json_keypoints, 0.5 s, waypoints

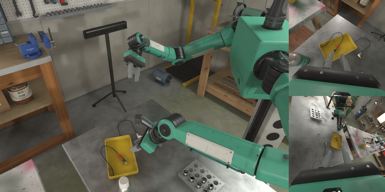R 638 107 234, -5 85 -52, 60 44 67, 34. L 584 425 126, 62 -18 -77, -27 -96 0, 24. Camera 488 916 750, 10 -79 -61, -99 -11 -1
{"right": {"points": [644.2, 4.2, 296.1, 621.5, 94.8, 216.0, 654.3, 118.7, 252.3]}, "left": {"points": [510.2, 445.6, 218.4, 578.0, 403.2, 126.3, 590.1, 445.8, 126.2]}}

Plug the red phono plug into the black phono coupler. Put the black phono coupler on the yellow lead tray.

{"right": {"points": [644.6, 4.3, 295.9, 621.9, 94.9, 215.8, 654.7, 118.8, 252.0]}, "left": {"points": [508.9, 445.6, 221.7, 576.5, 403.1, 129.5, 588.6, 445.8, 129.3]}}
